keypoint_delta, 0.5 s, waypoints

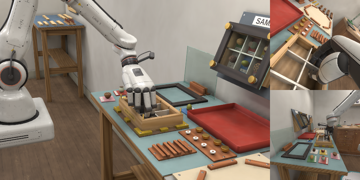R 43 517 1185, 4 100 -7, 39 -8 -92, 17, tips 21 47 177, 33 86 178, 9 85 178, -14 57 89, -31 56 82. Base. Camera 555, 0 33 94, 100 -1 0

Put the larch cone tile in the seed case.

R501426501498500502502499494t500500500i500500500m500500500r500500505l501500502 B500500500
